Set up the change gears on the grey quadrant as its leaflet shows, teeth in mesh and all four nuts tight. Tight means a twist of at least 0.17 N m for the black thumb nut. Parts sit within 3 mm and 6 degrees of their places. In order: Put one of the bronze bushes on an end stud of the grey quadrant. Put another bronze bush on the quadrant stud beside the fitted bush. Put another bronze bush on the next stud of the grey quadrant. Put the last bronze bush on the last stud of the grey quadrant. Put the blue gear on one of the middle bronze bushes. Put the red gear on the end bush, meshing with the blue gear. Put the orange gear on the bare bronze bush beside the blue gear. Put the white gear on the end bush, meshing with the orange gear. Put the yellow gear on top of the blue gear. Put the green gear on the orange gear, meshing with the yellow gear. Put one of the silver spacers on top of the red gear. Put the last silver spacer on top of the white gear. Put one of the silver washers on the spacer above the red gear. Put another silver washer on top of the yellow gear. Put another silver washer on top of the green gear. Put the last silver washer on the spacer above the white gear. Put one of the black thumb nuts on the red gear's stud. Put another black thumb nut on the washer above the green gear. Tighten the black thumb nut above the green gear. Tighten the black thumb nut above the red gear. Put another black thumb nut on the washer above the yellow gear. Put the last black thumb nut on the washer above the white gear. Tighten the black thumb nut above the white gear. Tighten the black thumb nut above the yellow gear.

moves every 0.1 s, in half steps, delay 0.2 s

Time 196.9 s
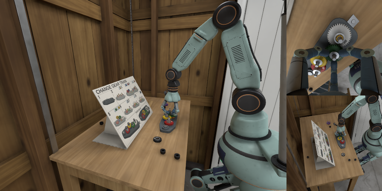C517 R542590448500600499598500480030t500477633i520511632m480511632e588462414

R500498500
R500494500500498500500i500501500
R501478502500488500500
R497460507500476500500
R486454533500470500500
R472456563502470499500
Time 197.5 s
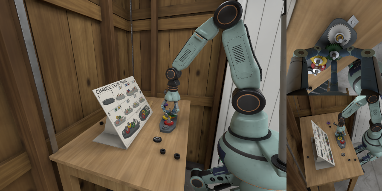C517 R542586448500600500599500486030t500476633i520512632m480511632e591461412

R462470584502470499500
R458484594500468500500
R457494599500468500500
R456498600500470500500
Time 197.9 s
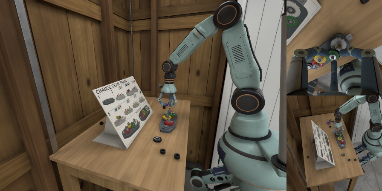C517 R535578462500600500600500509030t500476633i520512632m480511632e586463418

R456500600503470501500
R457502599503470501500
R455502596501470502500
R451500597501470502500
